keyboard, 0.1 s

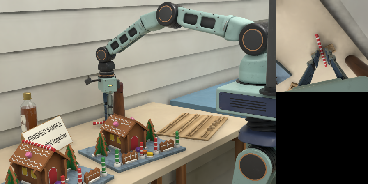R -142 513 1813, 0 100 0, -34 0 94, 26. Base. Camera 549, -1 22 98, 100 3 0

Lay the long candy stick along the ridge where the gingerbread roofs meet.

> x17
